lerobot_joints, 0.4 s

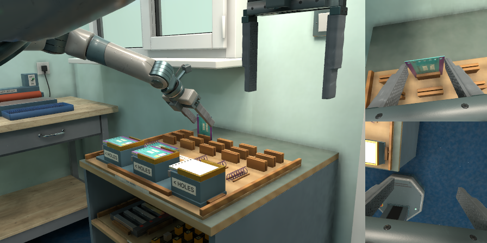R joints 120 46 -107 114 -69 87 -115, 529 -233 290, 0 0 -100, 0 -100 0, 128. L joints 93 36 -116 81 48 -40 73, 872 281 95, 72 0 -70, 0 -100 0, 75. Torso joints 708. Base. Camera 42 -500 360, 67 71 -23, 72 -69 -3
{"right_j1.pos": 120.4, "right_j2.pos": 45.7, "right_j3.pos": -106.9, "right_j4.pos": 114.2, "right_j5.pos": -68.9, "right_j6.pos": 86.7, "right_j7.pos": -115.3, "right_grip.pos": 100, "left_j1.pos": 93.2, "left_j2.pos": 36.3, "left_j3.pos": -116.0, "left_j4.pos": 81.1, "left_j5.pos": 48.1, "left_j6.pos": -40.4, "left_j7.pos": 73.5, "left_grip.pos": 59, "t1.pos": 708.3, "forward.pos": 0.0, "left.pos": 0.0, "turn_left.pos": 0.0}

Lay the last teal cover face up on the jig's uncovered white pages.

{"right_j1.pos": 120.5, "right_j2.pos": 45.8, "right_j3.pos": -106.9, "right_j4.pos": 114.3, "right_j5.pos": -68.9, "right_j6.pos": 86.7, "right_j7.pos": -115.2, "right_grip.pos": 100, "left_j1.pos": 94.7, "left_j2.pos": 36.6, "left_j3.pos": -115.9, "left_j4.pos": 81.9, "left_j5.pos": 49.8, "left_j6.pos": -41.3, "left_j7.pos": 72.3, "left_grip.pos": 56, "t1.pos": 708.4, "forward.pos": 0.0, "left.pos": -0.1, "turn_left.pos": 0.0}
